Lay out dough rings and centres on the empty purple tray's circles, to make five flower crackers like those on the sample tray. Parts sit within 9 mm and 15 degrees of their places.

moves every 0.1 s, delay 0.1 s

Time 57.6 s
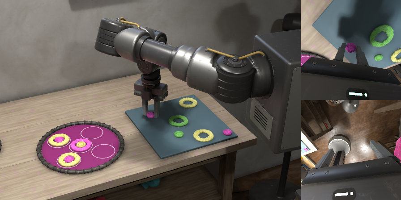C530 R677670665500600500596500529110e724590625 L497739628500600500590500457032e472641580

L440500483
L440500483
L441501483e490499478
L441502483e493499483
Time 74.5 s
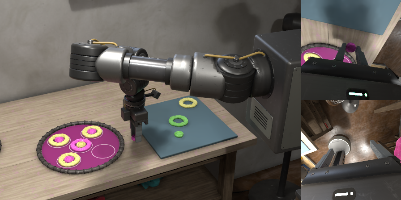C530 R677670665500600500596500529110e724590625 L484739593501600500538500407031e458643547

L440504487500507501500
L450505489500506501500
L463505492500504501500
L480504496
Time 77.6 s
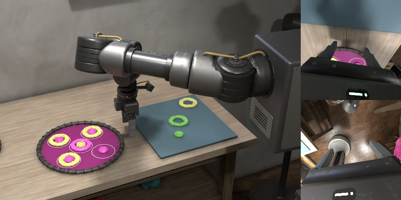C530 R677670665500600500596500529110e724590625 L482739610500600500529500404081e462643559

L544500543
L543500543
L543500542
L544499543
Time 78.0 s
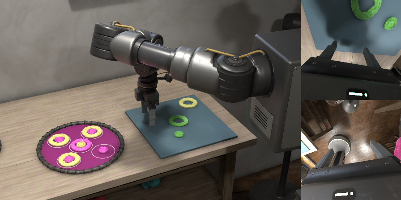C530 R677670665500600500596500529110e724590625 L499739626500600500529500404081e471643579

L544499543e537499545
L544499543
L543500542
L543500542
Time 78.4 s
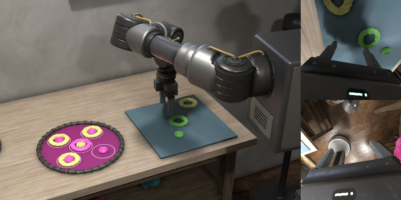C530 R677670665500600500596500529110e724590625 L516739642500600500529500404081e486643597

L541500540
L535500534
L526500526
L514501514
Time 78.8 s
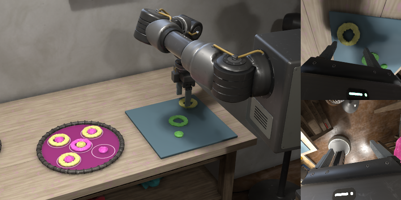C530 R677670665500600500596500529110e724590625 L532739658500600500529500404081e503645610

hold
L500500500
hold
hold
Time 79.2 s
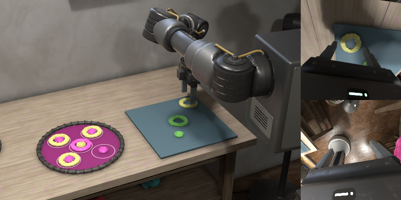C530 R677670665500600500596500529110e724590625 L536739661500600500529500404081e508646613

L500506500
L500512500
L500516499
L500514500500500500493
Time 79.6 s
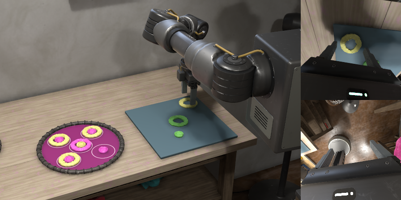C530 R677670665500600500596500529110e724590625 L536741661500600500529500404081e508647613

L500511500
L500507500
hold
hold
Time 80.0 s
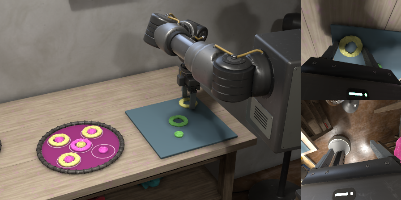C530 R677670665500600500596500529110e724590625 L536746661500600500529500404074e509650613

hold
hold
L500500500500500500497
hold
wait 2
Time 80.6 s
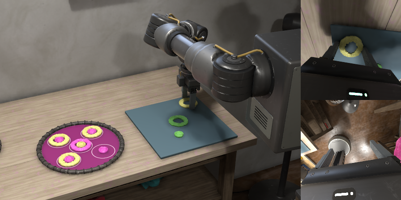C530 R677670665500600500596500529110e724590625 L536746661500600500529500404072e509650613

hold
L500493500
L499486498e497486499
L491481491e485483494
L481483481
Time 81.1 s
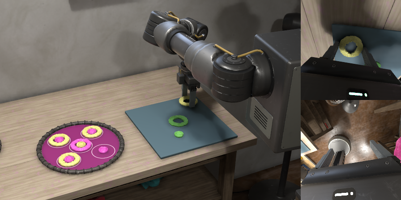C530 R677670665500600500596500529110e724590625 L536742661500600500529500404071e508648613

L469489470
L461495462
L456499458
L456500457
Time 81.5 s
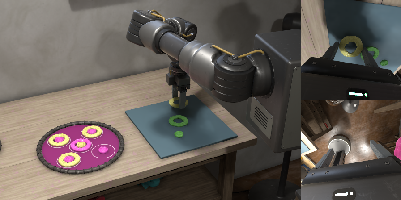C530 R677670665500600500596500529110e724590625 L523739649500600500529500404071e495644605

L457500457e458494459
L457500457
L457499457
L456500457
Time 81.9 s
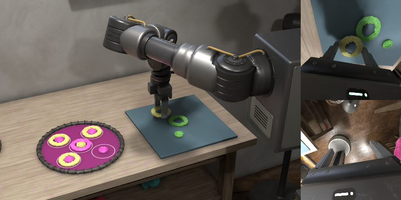C530 R677670665500600500596500529110e724590625 L507739633500600501529501404071e478642589

L455500457
L456500457
L457500457
L458500457e480497449
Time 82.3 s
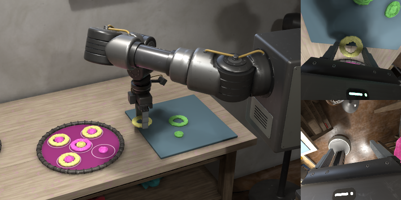C530 R677670665500600500596500529110e725590625 L489739617500600500529500404071e466643570

L457500457
L457500458
L457501458
L458504459
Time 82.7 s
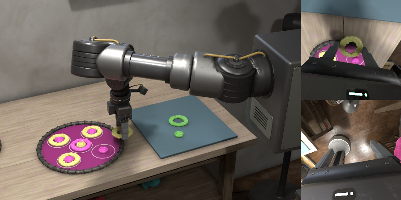C530 R677670665500600500596500529110e724590625 L473739600500600500529500404071e459642550

L465505465
L474506474
L486504486
hold
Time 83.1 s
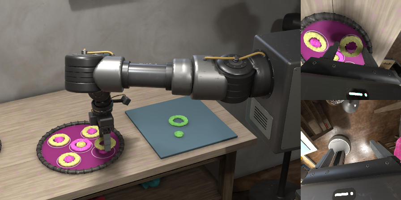C530 R677670665500600500596500529110e724590625 L460741588500600500529500404071e457645534

hold
hold
hold
L499505500
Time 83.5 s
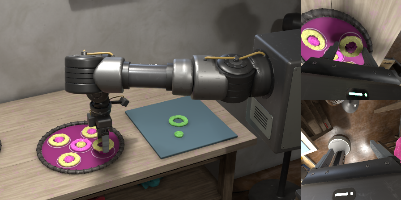C530 R677670665500600500596500529110e724590625 L459741587500600500529500404071e457645533

L499510500
L499512500
L500510500
L500508500
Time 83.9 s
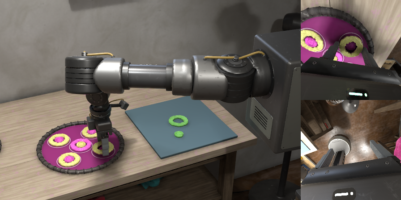C530 R677670665500600500596500529110e724590625 L459744587500600500529500404071e457646534

L501506500
L500504500
L500503501500500500506
hold
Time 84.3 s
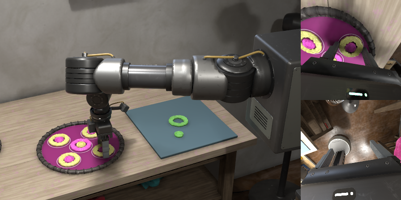C530 R677670665500600500596500529110e724590625 L459747587500600500529500404071e457647535

hold
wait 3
L500493499
L499485500e500492496
L496481500
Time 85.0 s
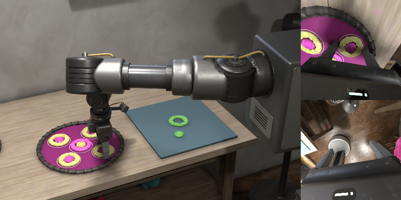C530 R677670665500600500596500529110e724590625 L459747587500600500529500404077e457647535

L492481500500500500533
L486483499
L481481500
L478472500
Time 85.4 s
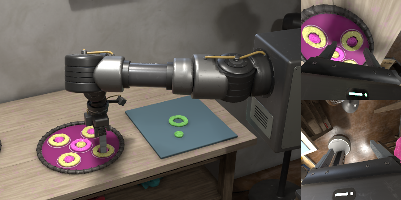C530 R677670665500600500596500529110e724590625 L456739587500600500529500404090e457644532

L478462500
L479455500
L480454500
L484454500e502477500
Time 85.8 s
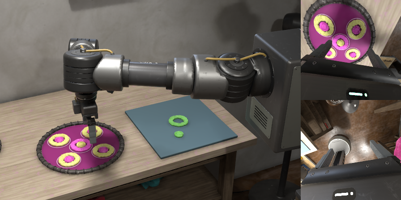C530 R677670665500600500596500529110e724590625 L448726587500600500529500404110e457641530

L488455500e504466503
L492465500e504470503
Le503483502
hold
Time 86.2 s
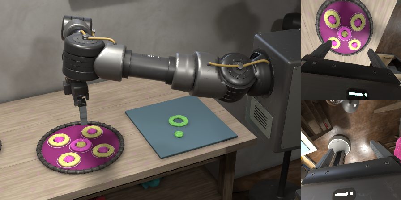C530 R677670665500600500596500529110e724590625 L443709587500600500529500404110e458631530

L500501500
hold
hold
hold
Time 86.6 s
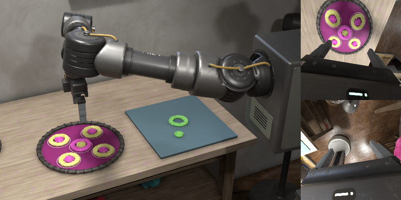C530 R677670665500600500596500529110e724590625 L442709587500600500529500404110e458629530

hold
hold
hold
hold
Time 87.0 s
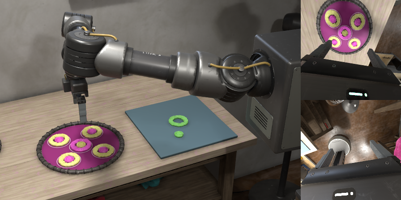C530 R677670665500600500596500529110e724590625 L442708587500600500529500404110e458629530

hold
hold
hold
hold
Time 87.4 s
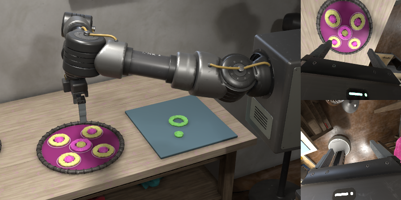C530 R677670665500600500596500529110e724590625 L442709587500600500529500404110e458629530

hold
hold
hold
hold
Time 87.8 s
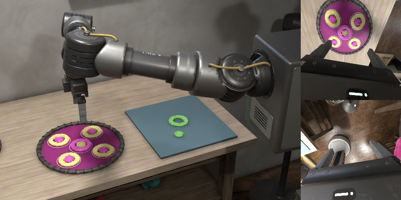C530 R677670665500600500596500529110e724590625 L442709587500600500529500404110e458629530

done
